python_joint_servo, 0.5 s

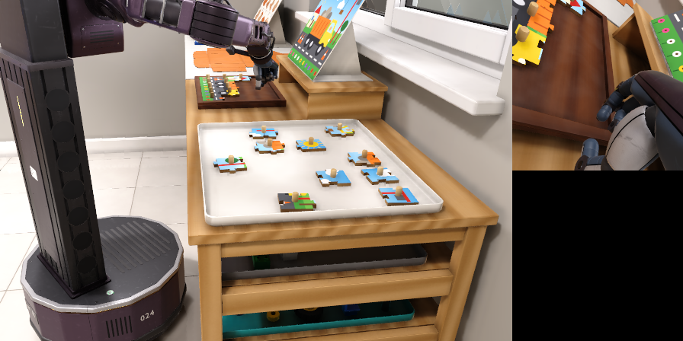R joints 37 84 -52 117 77 -41 2, 430 -295 805, 3 1 -100, 86 51 3, 12, tips 15 22 90, 15 57 92, 6 36 62, -8 34 56, -18 32 50. Torso joints 558. Base. Camera -492 -1240 1161, 63 65 -43, 73 -69 2
arm.servo_j([0.649, 1.466, -0.910, 2.040, 1.338, -0.708, 0.044])
arm.gripper.move(0.012)
arm.move_thumb(0.015, 0.022, 0.090)
arm.move_index(0.015, 0.057, 0.092)
arm.move_middle(0.006, 0.036, 0.062)
arm.move_ring(-0.008, 0.034, 0.056)
arm.move_little(-0.018, 0.032, 0.050)
torso.move(0.558)
base.move(0.000, 0.000, 0.000)

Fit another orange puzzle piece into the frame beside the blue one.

arm.servo_j([0.589, 1.867, -1.163, 2.073, 1.316, -0.314, 0.274])
arm.gripper.move(0.013)
arm.move_thumb(0.015, 0.021, 0.090)
arm.move_middle(0.006, 0.036, 0.063)
arm.move_ring(-0.008, 0.034, 0.055)
arm.move_little(-0.017, 0.033, 0.049)
